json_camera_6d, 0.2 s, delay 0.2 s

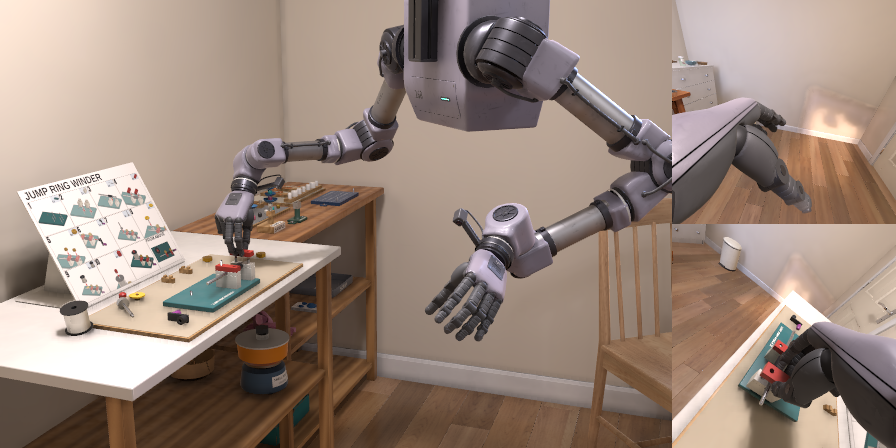R -226 60 1958, 3 98 21, -34 21 -92, 15, tips 15 32 124, 22 62 125, 5 61 125, -12 42 56, -28 39 51. L 164 145 1306, -69 72 -1, -8 -6 99, 96, tips 15 12 123, 26 -105 124, 5 -106 125, -16 -106 122, -40 -102 103. Base. Camera 619, -2 -97 -24
{"right": {"position": [-0.226, 0.060, 1.958], "rotation": [0.939, 0.042, -0.341, -0.342, 0.207, -0.917], "gripper": 0.015, "thumb": [0.015, 0.032, 0.124], "index": [0.022, 0.062, 0.125], "middle": [0.005, 0.061, 0.125], "ring": [-0.012, 0.042, 0.056], "little": [-0.028, 0.039, 0.051]}, "left": {"position": [0.164, 0.145, 1.306], "rotation": [-0.718, -0.688, -0.102, -0.081, -0.063, 0.995], "gripper": 0.096, "thumb": [0.015, 0.012, 0.123], "index": [0.026, -0.105, 0.124], "middle": [0.005, -0.106, 0.125], "ring": [-0.016, -0.106, 0.122], "little": [-0.040, -0.102, 0.103]}, "base": [0.000, 0.000, 0.000]}

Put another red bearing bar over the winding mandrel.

{"right": {"position": [-0.226, 0.070, 1.961], "rotation": [0.939, 0.043, -0.341, -0.342, 0.206, -0.917], "gripper": 0.000, "thumb": [0.017, 0.050, 0.118], "index": [0.021, 0.051, 0.122], "middle": [0.005, 0.052, 0.121], "ring": [-0.012, 0.042, 0.056], "little": [-0.027, 0.039, 0.051]}, "left": {"position": [0.164, 0.145, 1.306], "rotation": [-0.718, -0.689, -0.102, -0.081, -0.063, 0.995], "gripper": 0.096, "thumb": [0.015, 0.012, 0.123], "index": [0.026, -0.105, 0.124], "middle": [0.005, -0.106, 0.125], "ring": [-0.016, -0.106, 0.122], "little": [-0.040, -0.102, 0.103]}, "base": [0.000, 0.000, 0.000]}
